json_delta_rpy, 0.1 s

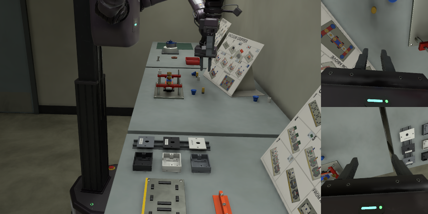R 494 -350 1155, 0 0 -100, -10 -100 0, 79. L 480 132 966, 4 19 -98, -98 19 0, 30. Base. Camera 483 -1575 1390, -13 92 -36, 99 15 2

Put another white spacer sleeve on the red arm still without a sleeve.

{"base": {"forward": 13.6, "left": 3.2, "turn_left": -3.4}}
